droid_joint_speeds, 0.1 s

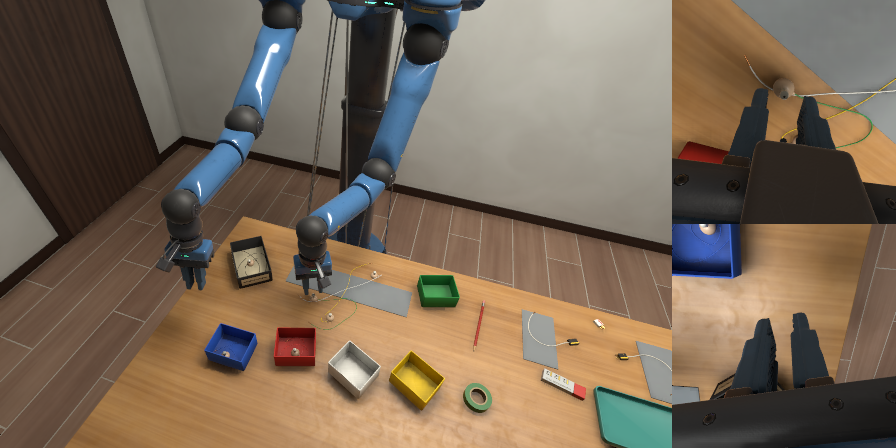R joints -9 55 37 0 -83 168, 743 -109 154, 15 2 -99, 36 -93 3, 18. L joints -11 23 77 0 -100 -134, 566 125 55, 0 0 -100, -58 81 0, 28. Torso joints 715. Camera 1126 418 909, -67 -28 -69, -41 91 3

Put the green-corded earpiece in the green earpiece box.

[0.00, 0.00, 0.00, 0.00, 0.00, 0.00, 0.81, 0.00, 0.02, -0.27, 0.00, 0.24, 0.00, 0.70, 0.000]
